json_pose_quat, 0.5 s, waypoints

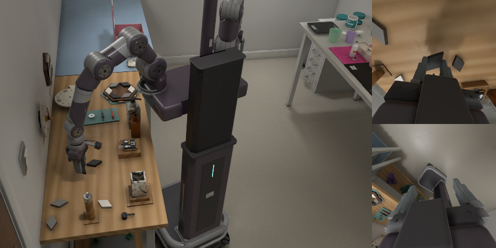R 244 -364 277, 0 0 -100, -68 -73 0, 94. L -4 561 69, 0 0 -100, 76 -65 0, 35. Base. Camera -1233 799 1336, 65 -40 -64, -49 -87 5
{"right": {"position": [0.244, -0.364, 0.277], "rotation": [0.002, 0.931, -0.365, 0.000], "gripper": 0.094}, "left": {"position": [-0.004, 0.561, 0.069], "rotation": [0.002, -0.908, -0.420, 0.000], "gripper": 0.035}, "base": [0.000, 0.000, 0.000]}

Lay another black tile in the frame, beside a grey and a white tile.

{"right": {"position": [0.245, -0.364, 0.277], "rotation": [0.001, 0.931, -0.365, -0.001]}, "left": {"position": [0.123, 0.454, 0.094], "rotation": [-0.002, -0.887, -0.462, 0.004], "gripper": 0.027}}
